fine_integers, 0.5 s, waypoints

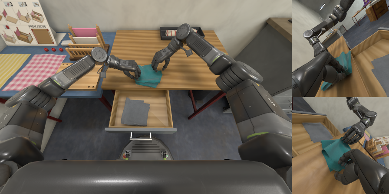R 577 -90 830, 1 2 -100, -27 96 2, 29, tips 15 25 124, 21 69 125, 4 69 125, -13 68 121, -28 70 109. L 506 55 833, 2 -35 -94, -3 94 -35, 0, tips 14 -34 125, 22 -48 125, 4 -50 126, -13 -47 121, -28 -48 109. Base. Head 0 54. Camera 121 0 1288, 49 0 -87, 0 -100 0
57732,-9034,82985,-4200,30982,318,2916,1532,2484,12396,2078,6887,12504,389,6912,12510,-1255,6772,12150,-2800,7041,10935,50572,5478,83263,-584,30754,-5591,9,1447,-3372,12525,2162,-4773,12476,398,-4988,12604,-1253,-4683,12144,-2801,-4846,10934,0,0,0,-2,9487

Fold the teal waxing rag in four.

59232,-7535,85485,38,31259,239,2962,1524,2450,12390,2096,6986,12511,395,6975,12479,-1282,6867,12133,-2804,7090,10945,50586,5487,83302,-583,30798,-5608,0,1641,-5341,11855,2012,-4032,12199,427,-4539,12359,-1248,-4658,12132,-2789,-4920,10932,-48,5,0,7,9487
